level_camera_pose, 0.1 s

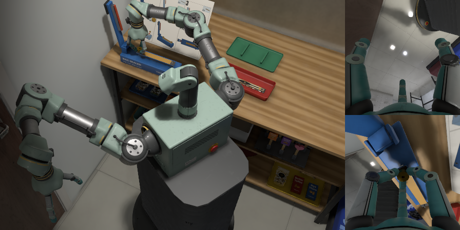R -153 1306 1372, 0 100 0, 99 0 10, 21, tips 0 -17 146, 16 9 147, -16 10 146. L -366 1136 518, 0 100 0, 82 0 57, 142, tips 0 82 147, 71 -41 147, -71 -41 147. Camera 2187, 1 80 59, 100 -1 0
R462827593500600500599500510021t500500500i500500500m500500500 L409784379500600500582500557142t500500500i500500500m500500500

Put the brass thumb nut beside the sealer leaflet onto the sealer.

R462827593500600500600500505006t500515492i479487487m519490489
